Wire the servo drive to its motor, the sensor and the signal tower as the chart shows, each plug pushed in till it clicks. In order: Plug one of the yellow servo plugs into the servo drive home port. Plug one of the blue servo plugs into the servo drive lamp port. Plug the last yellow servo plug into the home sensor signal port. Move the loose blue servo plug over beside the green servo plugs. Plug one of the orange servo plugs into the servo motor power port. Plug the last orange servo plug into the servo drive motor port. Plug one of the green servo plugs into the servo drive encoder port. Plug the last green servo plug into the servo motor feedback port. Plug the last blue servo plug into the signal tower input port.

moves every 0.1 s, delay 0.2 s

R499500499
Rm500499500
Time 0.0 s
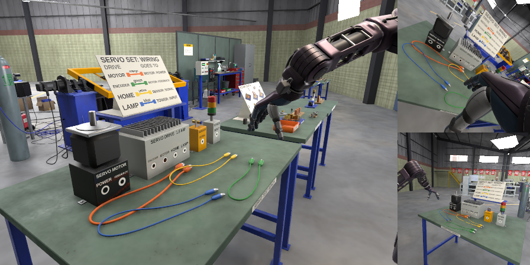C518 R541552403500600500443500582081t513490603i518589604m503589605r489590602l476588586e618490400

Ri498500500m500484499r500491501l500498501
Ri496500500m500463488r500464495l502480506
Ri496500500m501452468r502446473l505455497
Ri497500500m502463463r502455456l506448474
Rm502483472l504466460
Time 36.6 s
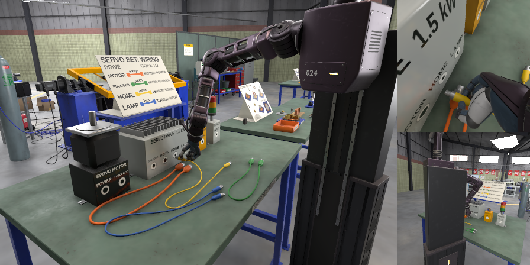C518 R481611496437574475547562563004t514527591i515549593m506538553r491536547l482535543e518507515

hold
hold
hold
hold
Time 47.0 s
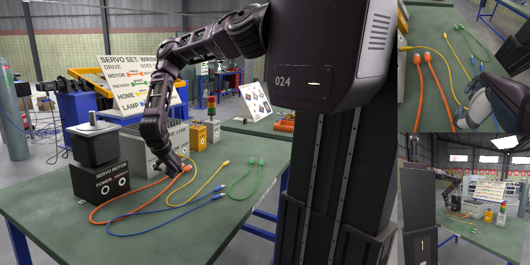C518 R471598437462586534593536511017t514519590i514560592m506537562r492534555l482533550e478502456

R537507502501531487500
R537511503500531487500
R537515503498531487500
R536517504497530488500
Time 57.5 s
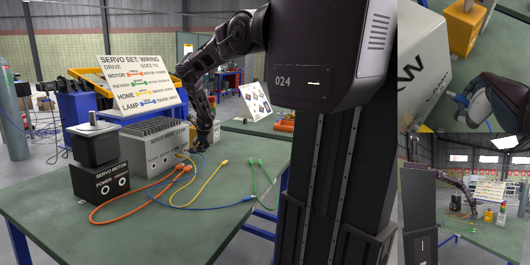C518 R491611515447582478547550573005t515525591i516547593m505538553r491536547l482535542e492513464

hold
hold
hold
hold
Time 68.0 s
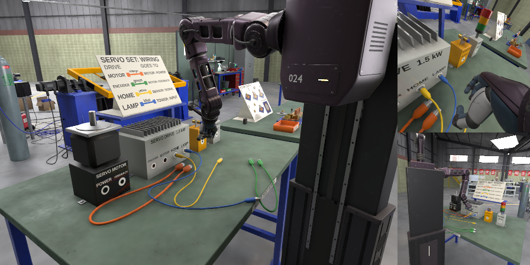C518 R502589498463593495535519592017t514519591i514560591m505536562r492534555l482533550e496481480

hold
hold
hold
hold
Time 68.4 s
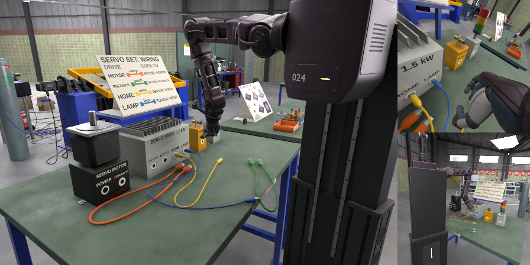C518 R503589501464593496535518592017t514519591i514560591m505536562r492534555l482533550e498481484

hold
hold
hold
R502502498501508500500
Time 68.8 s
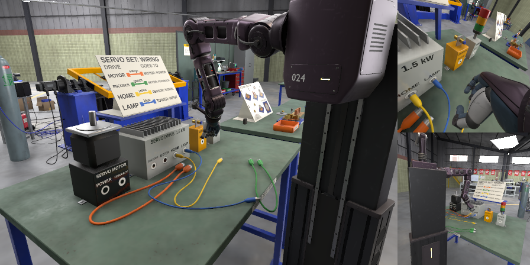C518 R504589502464593495535518592017t514519591i514560591m505536562r492534555l482533550e499481484

R505506498502517501500
R507510497504526501500
R508512496505532501500
R508512496505535500500
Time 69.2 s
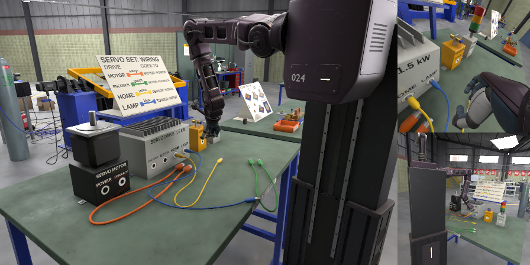C518 R505591501463593502547517587017t514519591i514560591m505536562r492534555l482533550e499484485

R508512496505536500500
R508512496505535499500
R508513496505536498500
R508513496505536497500
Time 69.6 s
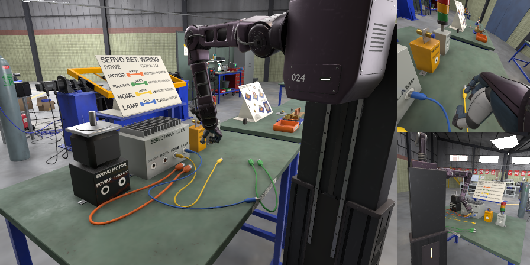C518 R508595501467592522578513562017t514519591i514560591m505536562r492534555l482533550e499488485

R508513496505536497500
R508513496504535497500
R507513497504536496500
R507512497503536496500
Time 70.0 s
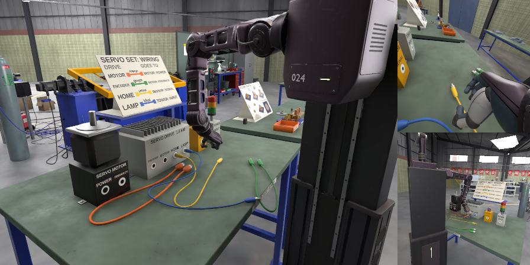C518 R512601501488590541599507514017t514519591i514560591m505536562r492534555l482533550e501497486

R507512498503535496500
R506510498502530496500
R505508498502524497500
R503505498501514498500
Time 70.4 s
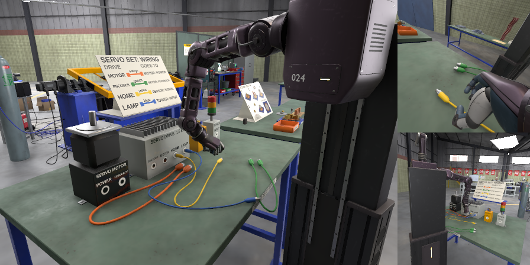C518 R515605500510589545596502473017t514519591i514560591m505536562r492534555l482533550e502503486

R502502499
hold
R501499499500500500500
hold
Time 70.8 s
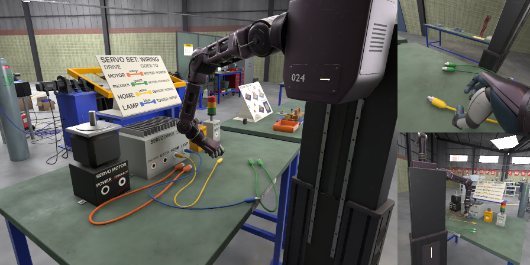C518 R516607500523588542588500452017t514519591i514560591m505536562r492534555l482533550e504508486

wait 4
R500500500
hold
hold
hold
R504503505t500501500i500499500
R507507512
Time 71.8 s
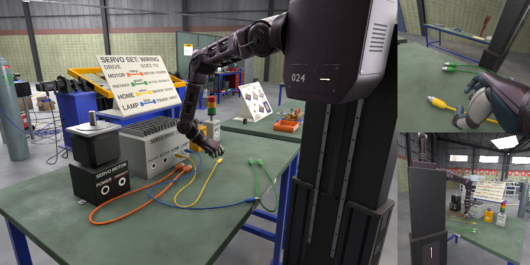C518 R516607500523588542588500452017t514519591i514560591m505536562r492534555l482533550e504508486

R511511520t500504499i500497499m500500499r500500499l500500499
R512514524500501500500t500501500i500499500m500500501r500499500l501500500
R512517523t500502499i500498499m499500500
R510519519t500499500i500500501m500500501l500500501
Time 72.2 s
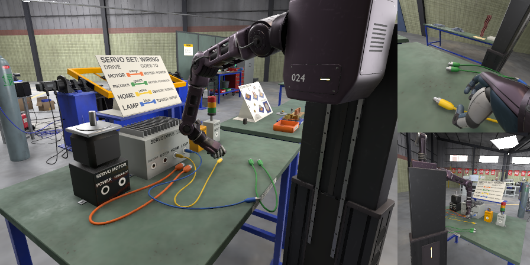C518 R520611507524588542588500452013t514521590i514558591m505536562r492534555l482533549e506512487

R507519511
R504517504
R501514500
R500510499
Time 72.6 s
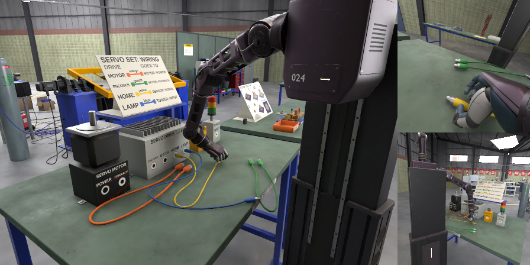C518 R523618513524588542587499451014t514521590i514558592m505536562r492533555l482533550e510520486

R500505499
hold
hold
R500500499
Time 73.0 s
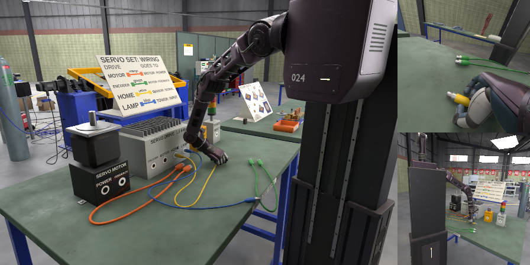C518 R523622513524588542587499451014t514520590i514558592m505536562r492533555l482533550e512526484

hold
hold
hold
Rm499500500
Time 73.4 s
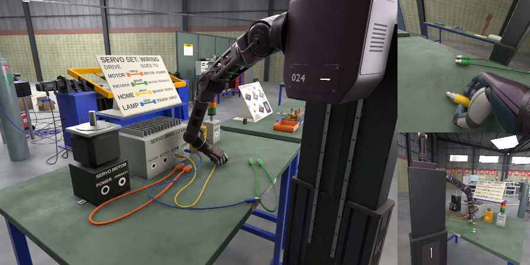C518 R523622513524588542587500451014t514520590i514558592m505536562r492533555l482533550e512526484

Rt501504501i501495500
hold
Rt500504500i500495500
Rt500503500i500495500m501500500
